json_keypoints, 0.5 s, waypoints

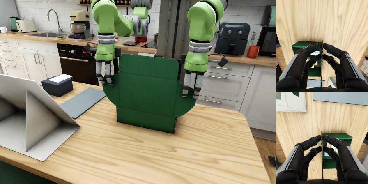R 615 -151 1050, -1 0 -100, -100 -5 1, 0, tips 19 -7 146, 18 7 146, -18 7 146, -18 -7 146. L 601 161 1050, -2 0 -100, 100 5 -2, 0, tips 18 8 147, 18 -7 147, -18 -7 147, -18 8 147. Base. Camera 1168 159 1309, -85 -29 -44, -33 94 3
{"right": {"points": [617.0, -150.5, 1170.1, 625.4, -150.3, 1050.0, 605.4, -151.2, 1050.3], "thumb": [18.5, -6.9, 146.2], "index": [18.4, 7.1, 146.3], "middle": [-18.4, 7.4, 146.2], "ring": [-18.4, -6.8, 146.3]}, "left": {"points": [603.5, 161.6, 1169.6, 611.4, 161.6, 1049.5, 591.5, 160.6, 1049.8], "thumb": [18.4, 7.8, 147.5], "index": [18.4, -6.9, 147.5], "middle": [-18.4, -7.0, 147.0], "ring": [-18.4, 8.0, 147.1]}, "base": [0.0, 0.0, 0.000]}

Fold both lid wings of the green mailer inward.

{"right": {"points": [606.0, -149.2, 1170.9, 613.8, -151.4, 1050.8, 594.4, -146.9, 1051.1], "thumb": [18.5, 14.8, 133.5], "index": [18.4, -23.3, 126.9], "middle": [-18.4, -22.2, 127.5], "ring": [-18.4, 22.6, 127.3]}, "left": {"points": [591.9, 158.3, 1170.2, 600.0, 161.2, 1050.0, 580.5, 154.8, 1050.3], "thumb": [18.4, -12.7, 134.4], "index": [18.4, 25.6, 125.9], "middle": [-18.4, 21.6, 127.9], "ring": [-18.4, -22.0, 127.5]}, "base": [0.0, 0.1, 0.000]}
